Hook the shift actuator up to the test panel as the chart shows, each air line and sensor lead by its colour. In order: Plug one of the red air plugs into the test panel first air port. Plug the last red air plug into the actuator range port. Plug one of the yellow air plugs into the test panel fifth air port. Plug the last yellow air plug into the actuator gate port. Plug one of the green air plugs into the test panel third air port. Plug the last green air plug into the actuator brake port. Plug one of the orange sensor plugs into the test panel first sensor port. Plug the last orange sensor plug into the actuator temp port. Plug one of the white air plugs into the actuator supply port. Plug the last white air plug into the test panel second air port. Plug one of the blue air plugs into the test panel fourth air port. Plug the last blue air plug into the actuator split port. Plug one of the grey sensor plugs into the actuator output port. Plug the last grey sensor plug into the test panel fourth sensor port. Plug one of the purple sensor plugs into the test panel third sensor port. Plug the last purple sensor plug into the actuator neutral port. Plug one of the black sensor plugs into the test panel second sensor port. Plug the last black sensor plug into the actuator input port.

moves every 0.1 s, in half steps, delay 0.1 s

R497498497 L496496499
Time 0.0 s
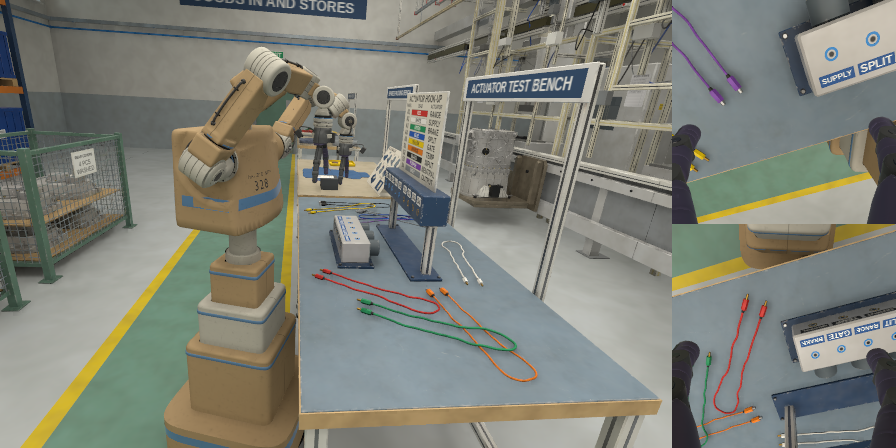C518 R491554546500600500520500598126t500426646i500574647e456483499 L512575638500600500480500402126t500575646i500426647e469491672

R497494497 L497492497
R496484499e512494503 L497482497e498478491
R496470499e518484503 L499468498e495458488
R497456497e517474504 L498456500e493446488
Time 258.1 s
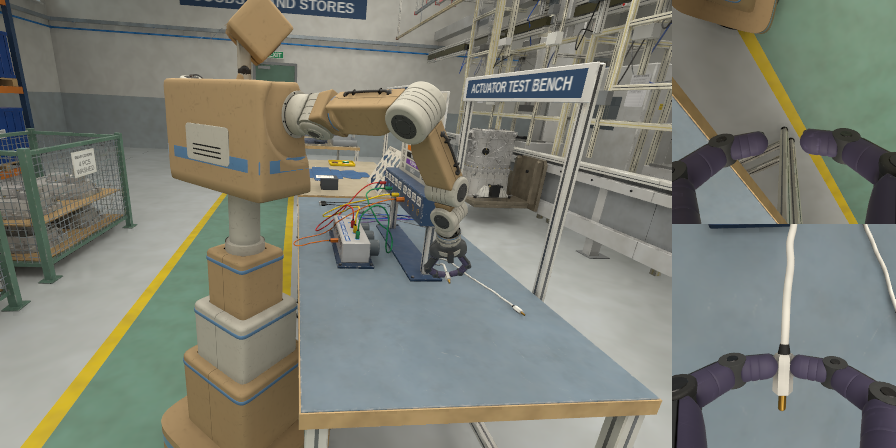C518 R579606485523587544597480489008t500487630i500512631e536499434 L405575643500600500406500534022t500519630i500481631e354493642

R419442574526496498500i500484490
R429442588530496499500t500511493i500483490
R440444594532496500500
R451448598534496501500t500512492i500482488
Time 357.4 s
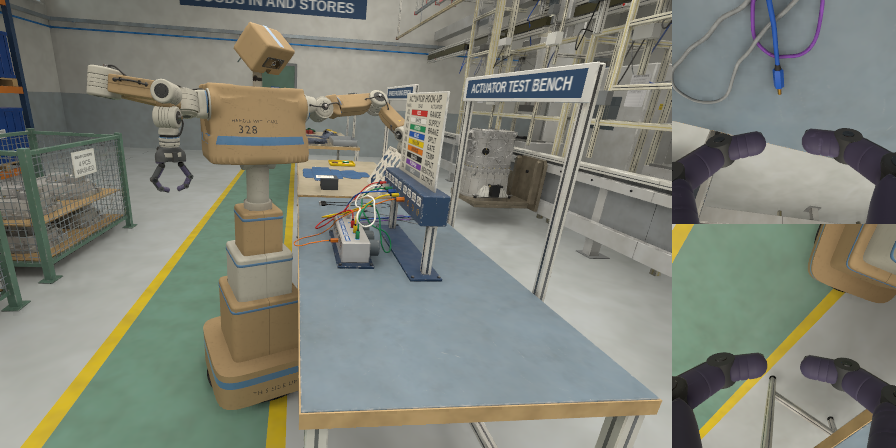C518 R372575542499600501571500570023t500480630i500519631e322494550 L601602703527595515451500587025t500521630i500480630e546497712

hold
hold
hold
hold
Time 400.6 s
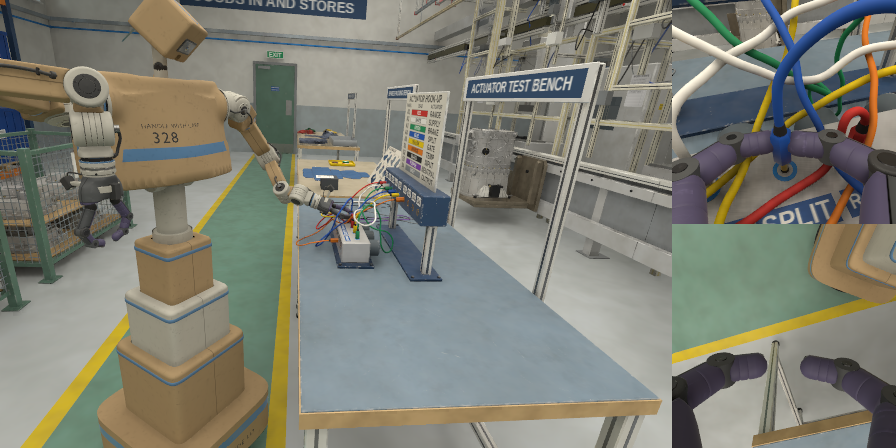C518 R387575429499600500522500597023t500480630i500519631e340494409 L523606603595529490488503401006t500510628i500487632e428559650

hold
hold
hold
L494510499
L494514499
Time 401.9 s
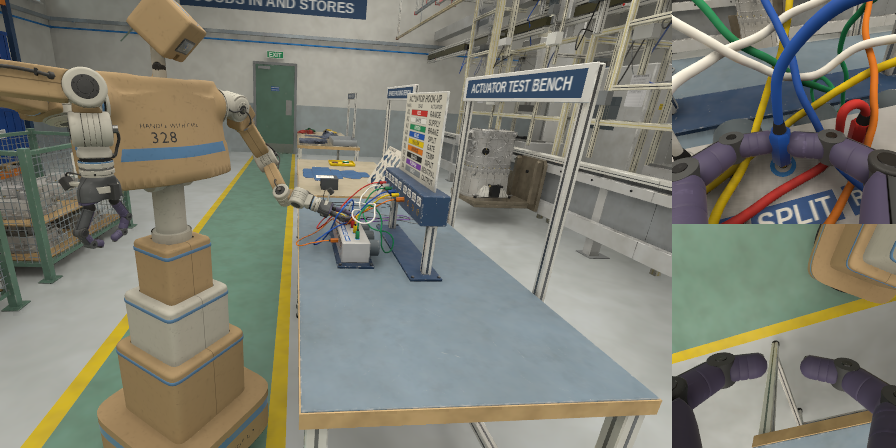C518 R386575428499600500522500597023t500480630i500519631e341494409 L523608603595528490489502401006t500509627i500487631e428561647

L490524501
hold
L488522503
L486522503
hold
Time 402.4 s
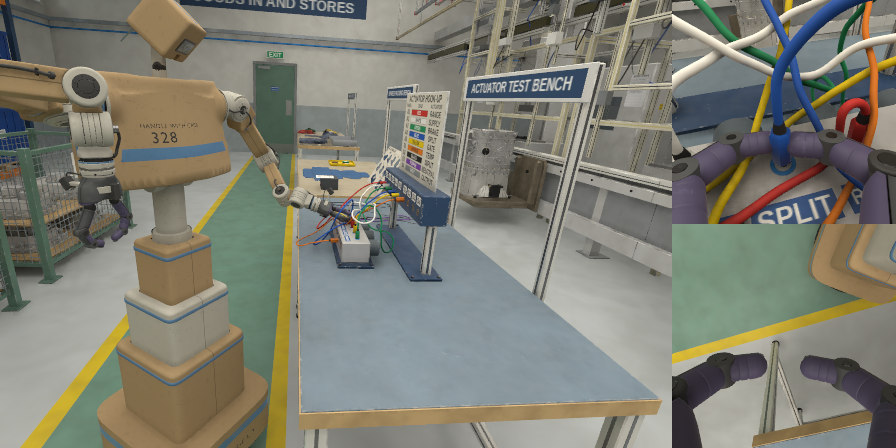C518 R386575429499600500522500597023t500480630i500519631e341494409 L523609603595528490489502401006t500509628i500487631e427561648

hold
hold
hold
hold
L492522501
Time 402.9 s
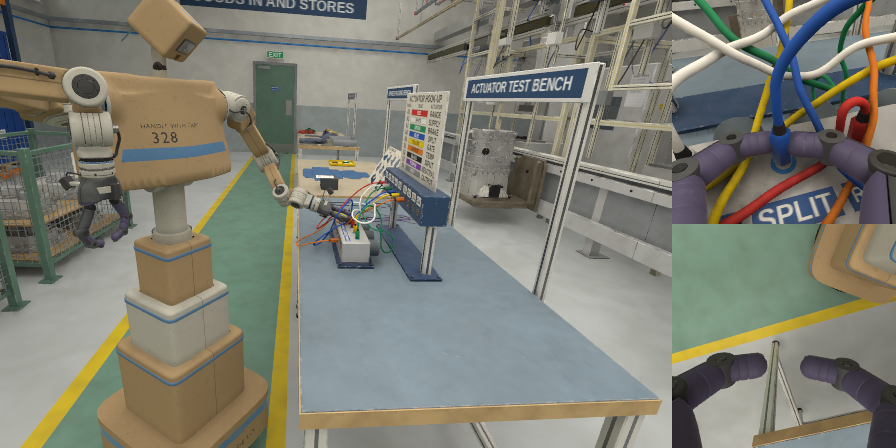C518 R386575428499600500522500597023t500480630i500519631e340494409 L523609603595528490489502401006t500510628i500487631e427561648

L496522500
L496520500
L498520500
hold
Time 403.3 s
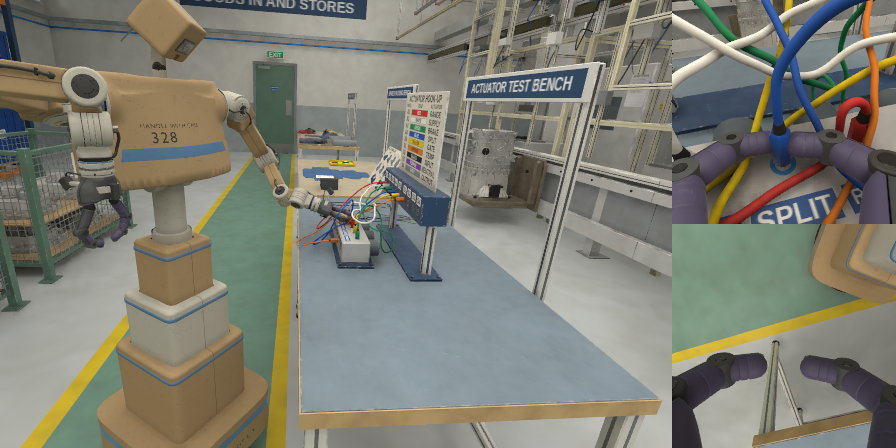C518 R386575428499600500522500597023t500480630i500519631e341494409 L523609603595528490489502401006t500509627i500487631e428561647

L500520500
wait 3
L496520502
L492520501
L492520501
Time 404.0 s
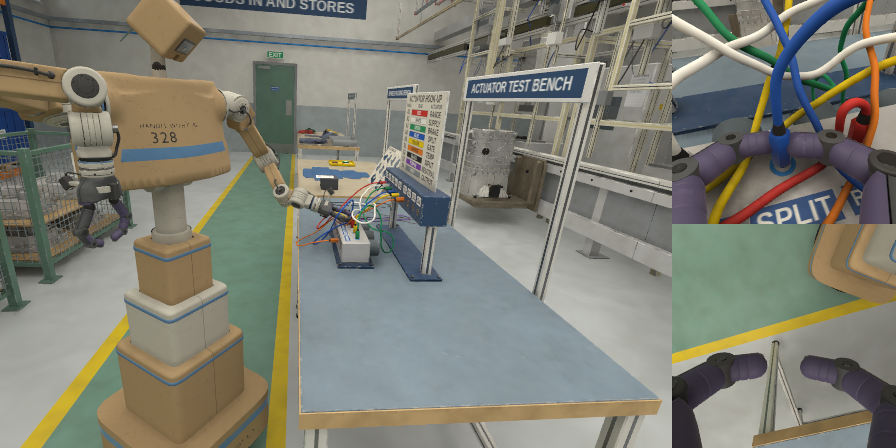C518 R386575429499600500522500597023t500480630i500519631e341494409 L523609603595528490489502401006t500509627i500487631e428561647

L492520501
hold
hold
L492512501
L492504501
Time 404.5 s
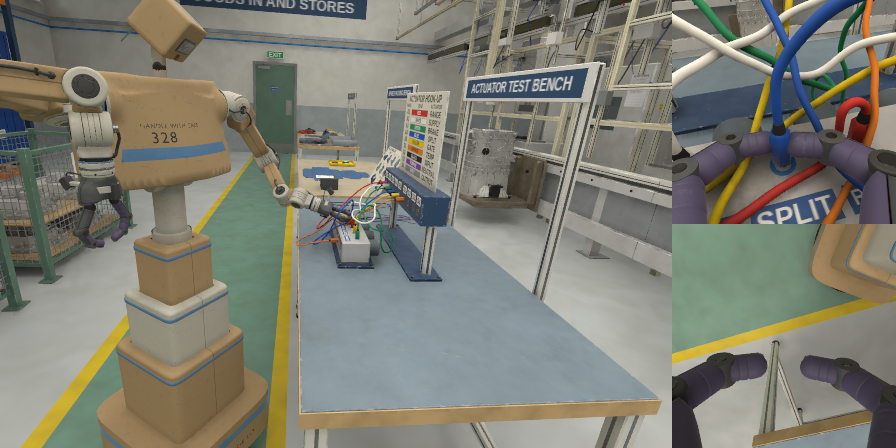C518 R386575428499600500522500597023t500480630i500519631e341494409 L523609603595528490489502401006t500509627i500487631e427561647

hold
hold
hold
L498498502500500500500
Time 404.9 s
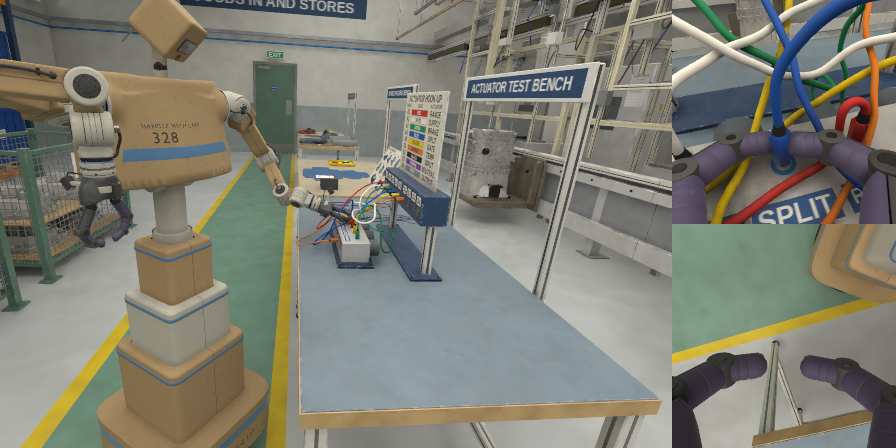C518 R386575429499600500522500597023t500480630i500519631e340494409 L523609603595529490489503401006t500509628i500487631e427561648

hold
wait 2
L498498502500500500500
hold
hold
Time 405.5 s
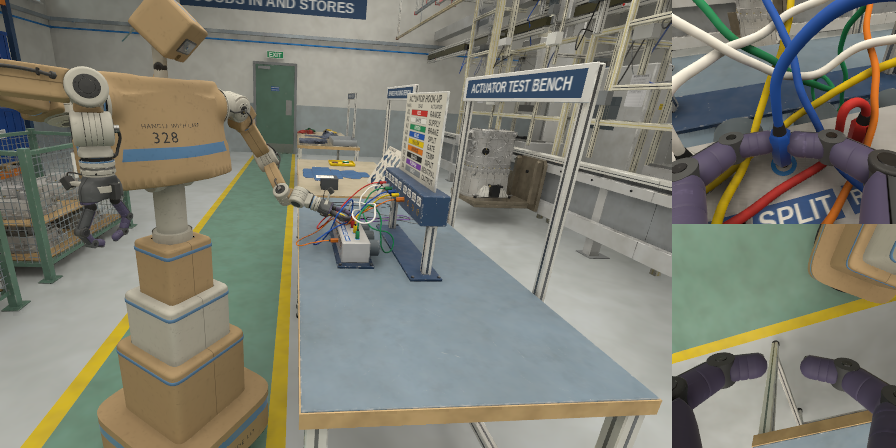C518 R387575429499600500522500597023t500480630i500519631e340494409 L523608603595529490489502401006t500510628i500487631e427560648

hold
hold
L498498502500500500500
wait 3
Lt500488493i500524484
Lt500495497i500515490
Lt500504501i500502497
Lt500508502i500495499
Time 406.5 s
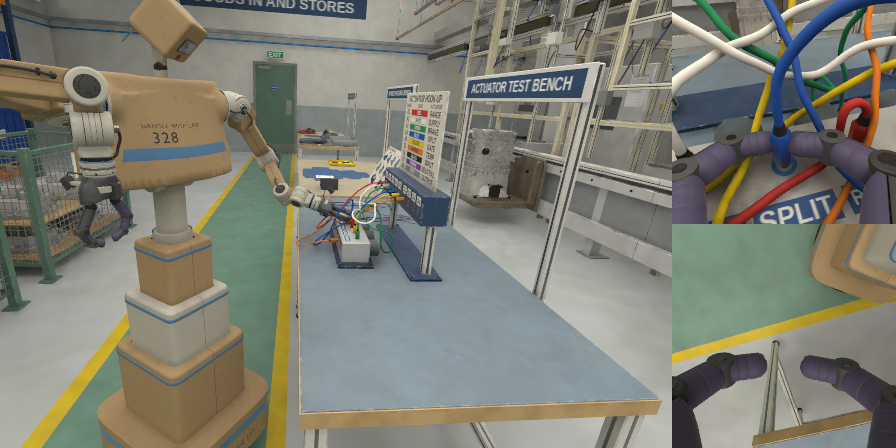C518 R387575429499600500522500597023t500480630i500519631e340494409 L523608603595530490489501401008t500511628i500487631e427560649

L498498500t500508502i500494499
Lt500508502i500494500
Lt500507502i500494500
Lt500506502i500495501
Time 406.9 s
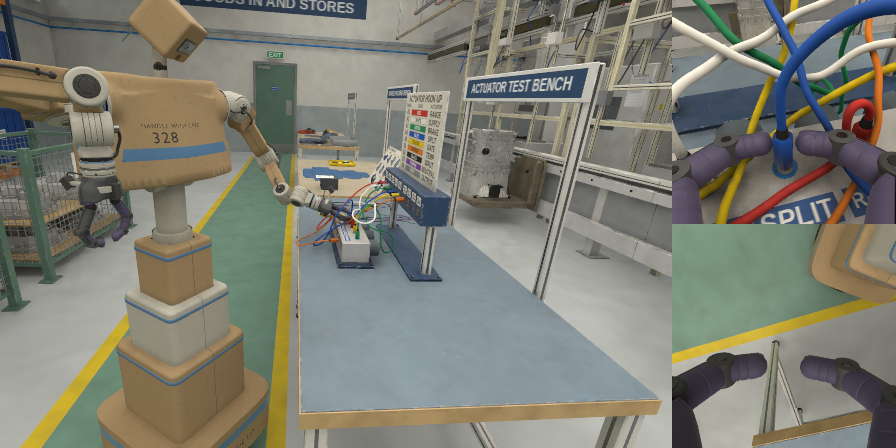C518 R386575429499600500522500597023t500480630i500519631e340494409 L523608603595529490489501401016t500517629i500484630e427560649

Lt500505502i500495501
hold
Li500495502
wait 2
L494496501504502500500
L490488503i500496502
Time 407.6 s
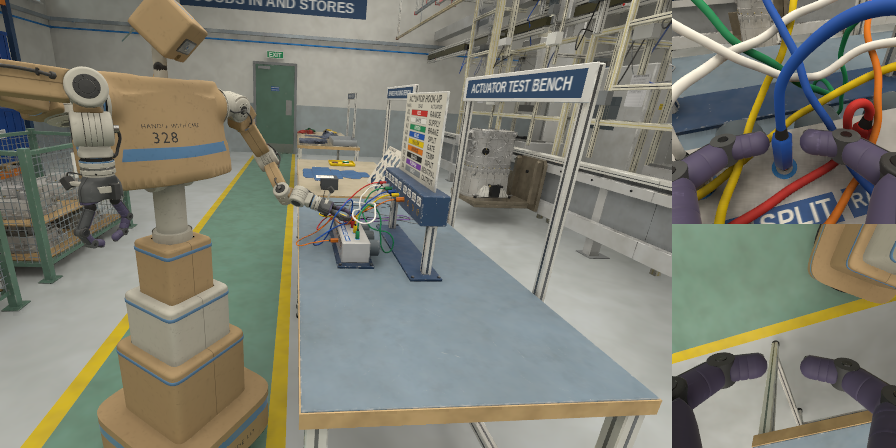C518 R386575429499600500522500597023t500480630i500519631e340494409 L523607603595530490489502401022t500520630i500481631e427560649

hold
L494494501t500501501
Lt500500501i500500501
Li500501500
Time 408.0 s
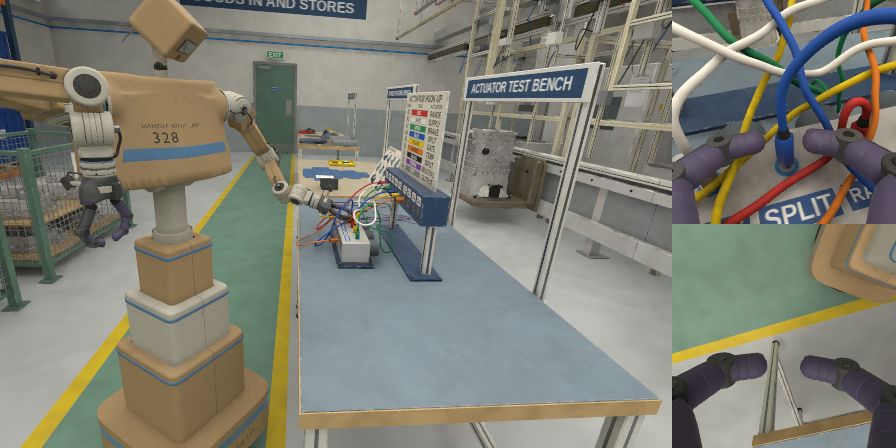C518 R387575429499600500522500597023t500480630i500519631e340494409 L522606603595530490488503401026t500521631i500479632e427559650

Lt500495500i500506499
Lt500495499i500507499
Li500507499
Lt500497499i500506499
Li500506500
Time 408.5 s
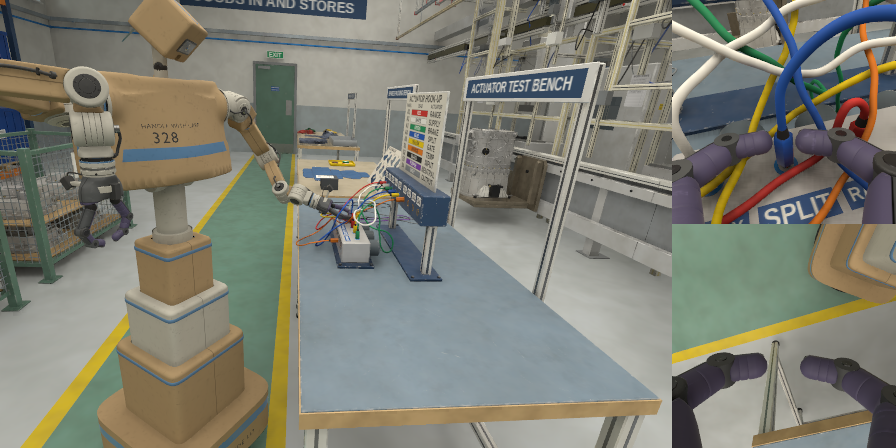C518 R387575429499600500522500597023t500480630i500519631e340494409 L522606603595530490488503401014t500516630i500485631e427559650

Lt500497500i500501500
Lt500501500i500502499
Lt500495497i500511494
Lt500489493i500519488
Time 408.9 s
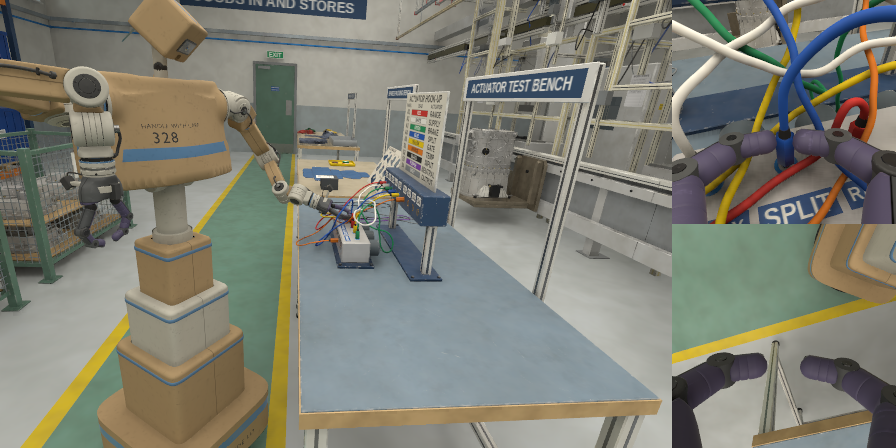C518 R387575429499600500522500597023t500480630i500519631e340494409 L522606603595530490488503401011t500515630i500487631e427559650

Lt500485490i500524483
hold
Li500523484
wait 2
L500500500t500485491
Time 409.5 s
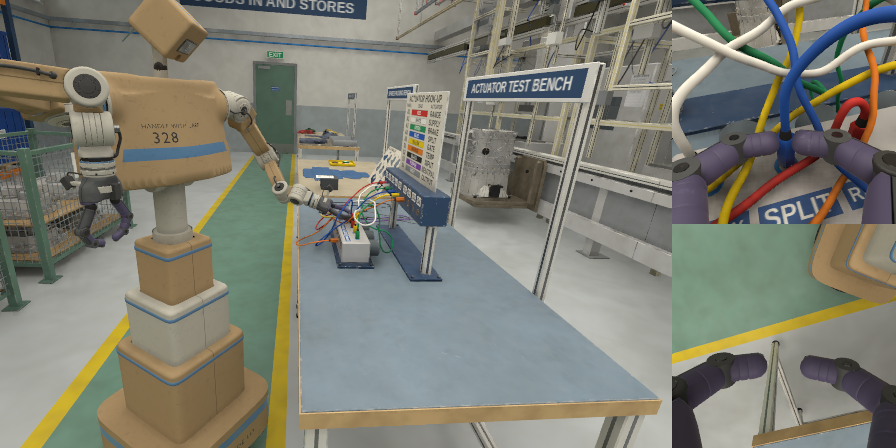C518 R387575429499600500522500597023t500480630i500519631e340494409 L522606603595530490488503401008t500513629i500489630e427559650

L500504500
L498508500
L498512502
hold
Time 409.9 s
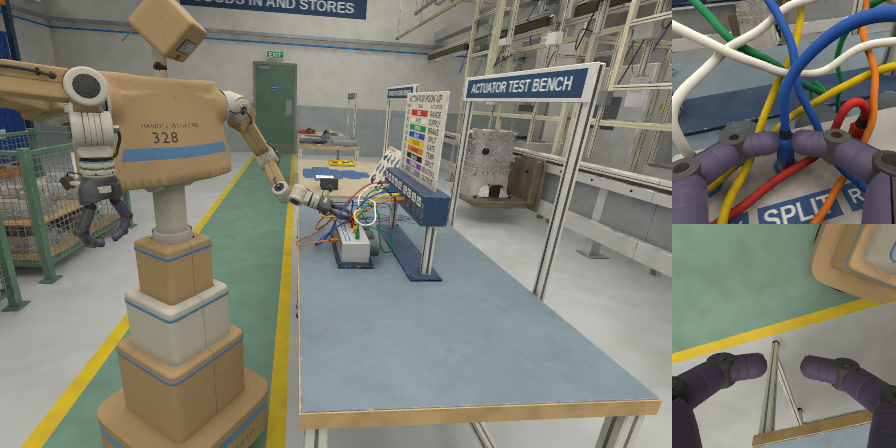C518 R386575429499600500522500597023t500480630i500519631e340494409 L522606603595529490488503401008t500513629i500489630e427560649

hold
hold
L498514502
L498516502
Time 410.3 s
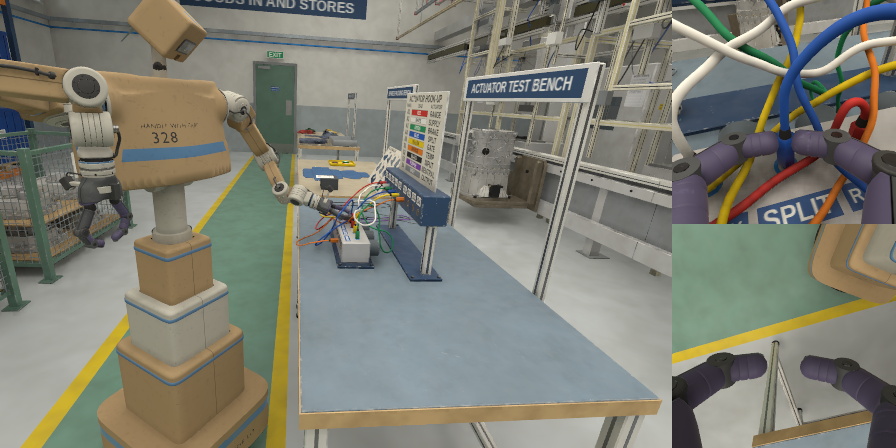C518 R386575429499600500522500597023t500480630i500519631e340494409 L522607603595529490488503401008t500513629i500489630e427560649

hold
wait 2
L496518502
L496520502
hold
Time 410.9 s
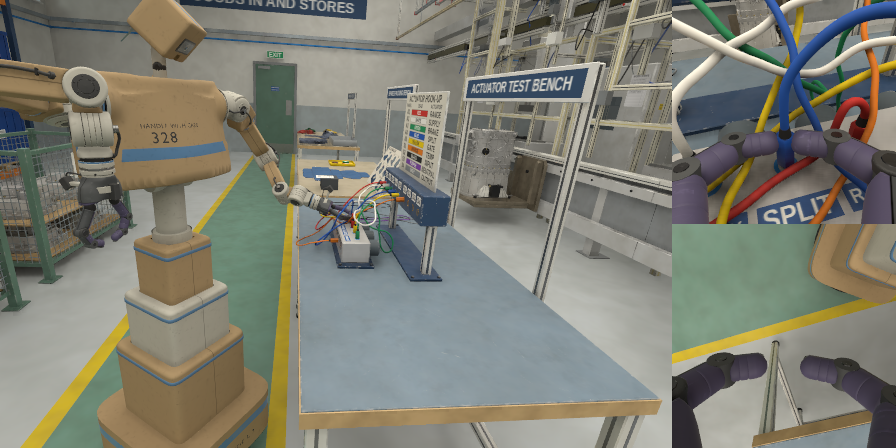C518 R386575428499600500522500597023t500480630i500519631e341494409 L522607603595529490489503401008t500513629i500489630e427560649

hold
L496522502
L496524502
L496524500
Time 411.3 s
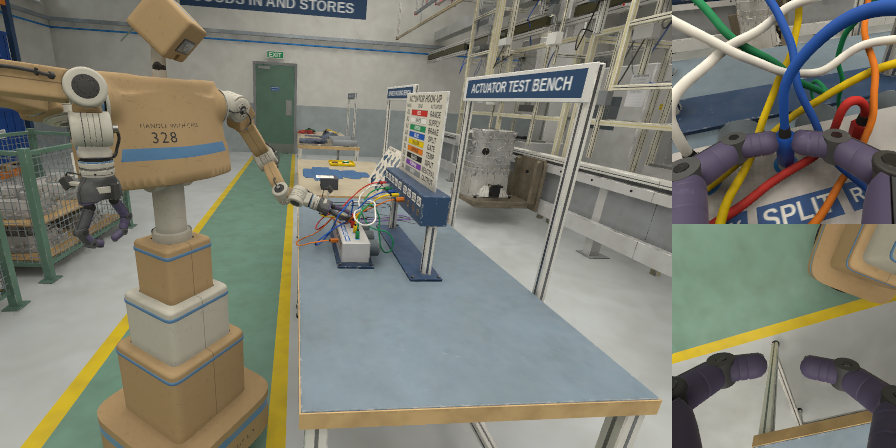C518 R386575429499600500522500597023t500480630i500519631e341494409 L522607603595529490489503401008t500513629i500489630e427560649

hold
hold
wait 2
L496518502
L496522502
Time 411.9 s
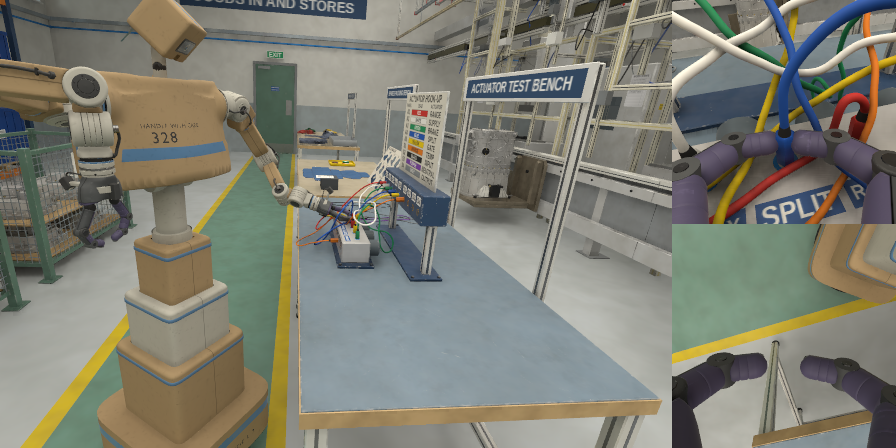C518 R386575429499600500522500597023t500480630i500519631e340494409 L522608603595529490489503401008t500513629i500489630e427561648

hold
hold
hold
hold
L496508500
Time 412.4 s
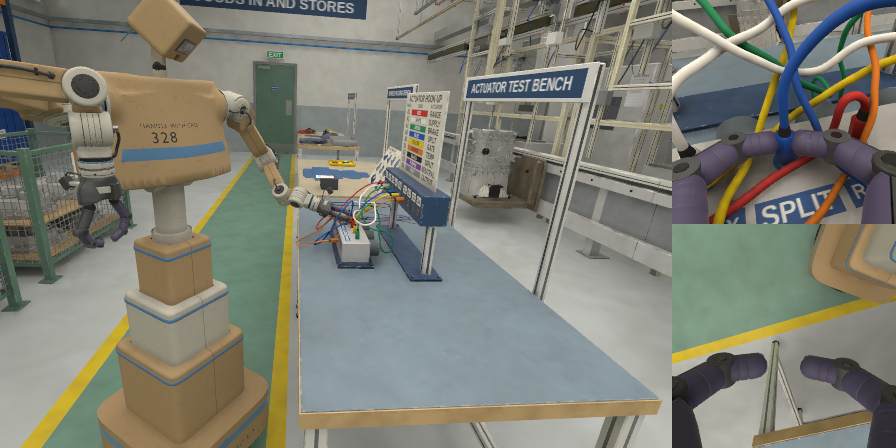C518 R386575429499600500522500597023t500480630i500519631e341494409 L522608603595529490489502401008t500513629i500489630e427561648

L496500500
L496498500
hold
hold
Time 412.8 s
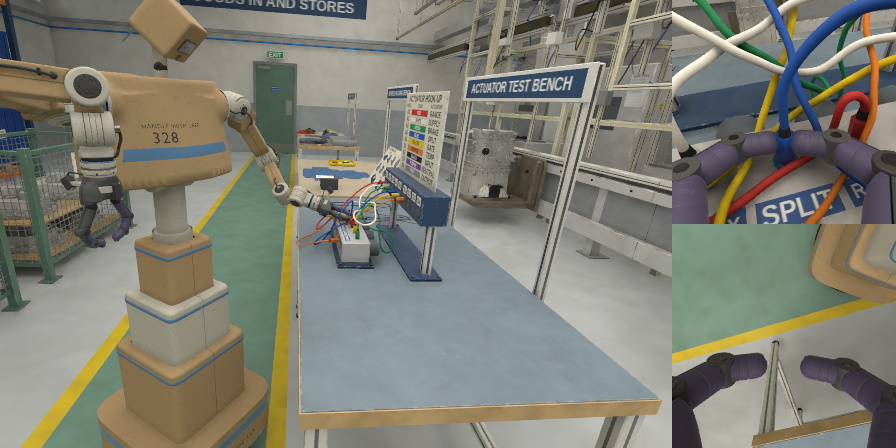C518 R387575429499600500522500597023t500480630i500519631e340494409 L522608603595530490488503401007t500513629i500489631e427560649

hold
L498498500
hold
hold
L498496500
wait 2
Lt500487492i500522486
Lt500495496i500511493
Lt500503499i500497498
L498496500t500506501i500492500
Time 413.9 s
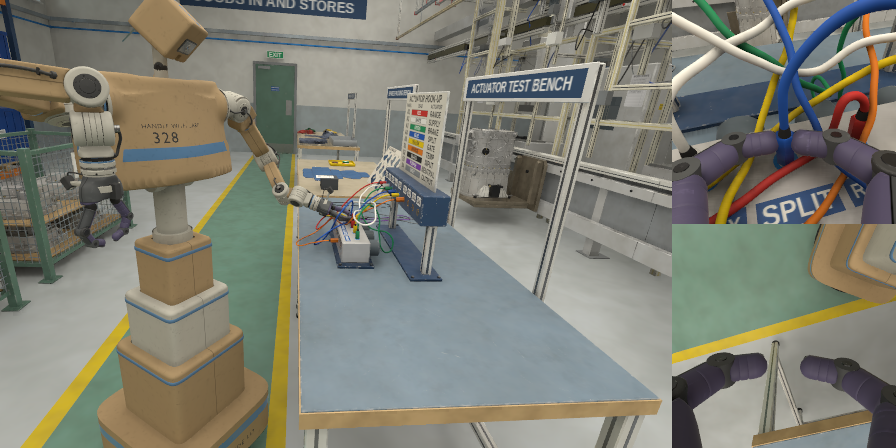C518 R387575429499600500522500597023t500480630i500519631e340494409 L522608603595530490488503401008t500513629i500489631e427560649

Lt500507501i500491500
Lt500507502i500492501
Lt500506501i500494500
hold
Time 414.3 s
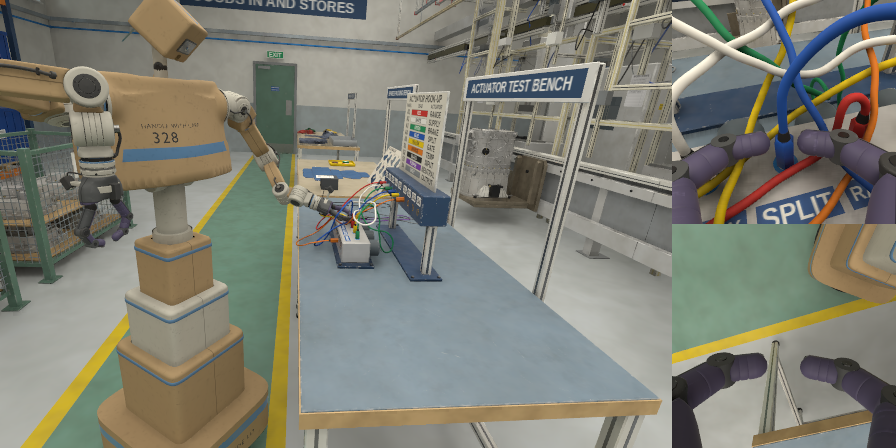C518 R386575429499600500522500597023t500480630i500519631e340494409 L522607603595530490488503401020t500518629i500482630e427560649

Li500497501
Lt500503501
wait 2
L496494502t500501502
L496488502i500499501
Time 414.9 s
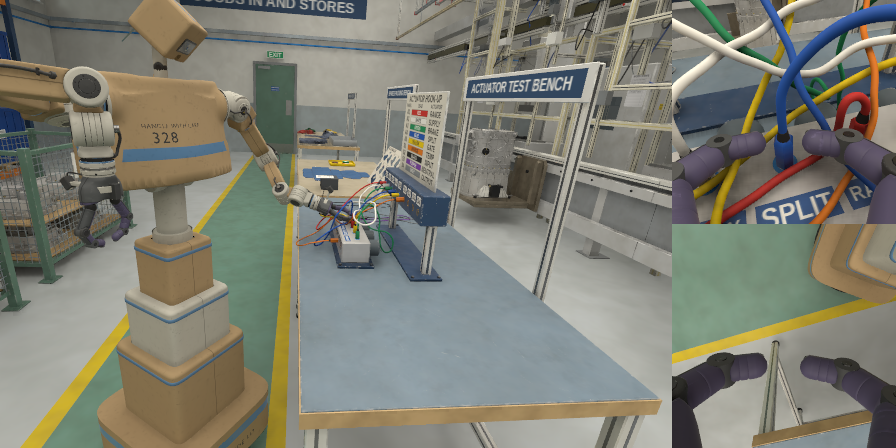C518 R386575429499600500522500597023t500480630i500519631e340494409 L522607603595530490488503401025t500521630i500479630e427560649

L498490502
Li500501501
Lt500500501
Lt500499500
Lt500495499i500506499
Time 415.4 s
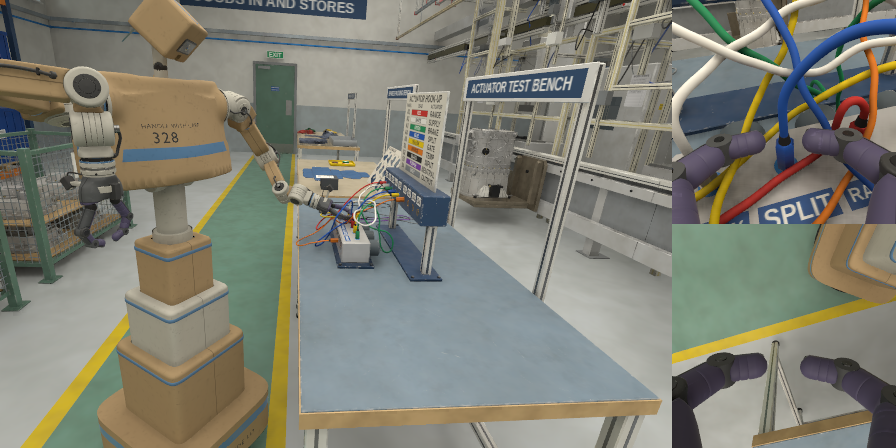C518 R387575429499600500522500597023t500480630i500519631e340494409 L522606603595530490488503401025t500521631i500479632e427559650

Lt500495499i500506499
Lt500496499i500506499
Lt500497500i500506500
Li500505500
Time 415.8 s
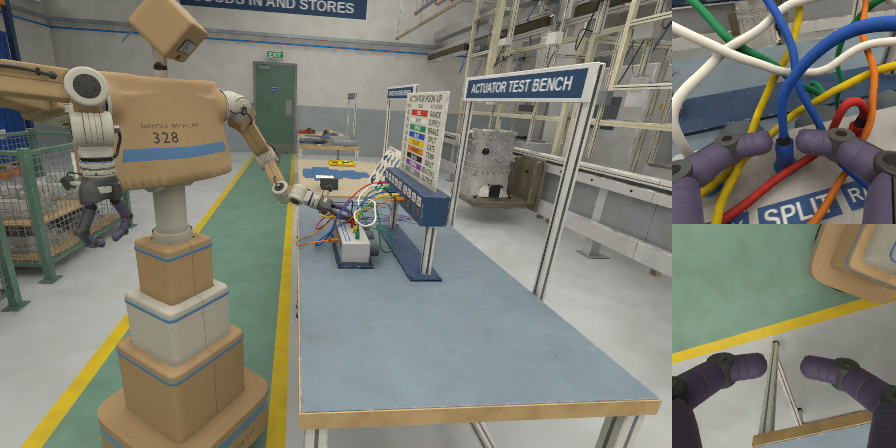C518 R387575429499600500522500597023t500480630i500519631e340494409 L522606603595530490488503401014t500516630i500485631e427559650

Lt500497500i500505500
Lt500496500i500506500
Lt500496499i500500499
Lt500500499i500502499
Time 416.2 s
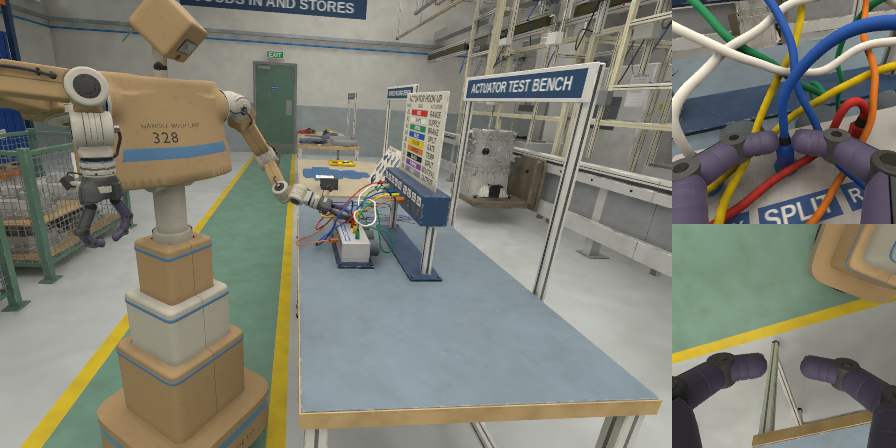C518 R387575429499600500522500597023t500480630i500519631e340494409 L522606603595530490488503401007t500513631i500489632e427559650

Lt500494496i500511494
Lt500489493i500519488
Lt500485490i500524483
Lt500486491i500522484
Lt500490494i500517489
Lt500493496i500513493
hold
Lt500491495i500515491
Lt500489493i500519488
L498502500t500488492i500521486
L500506500t500486491i500523484
L498510500t500485489i500525482
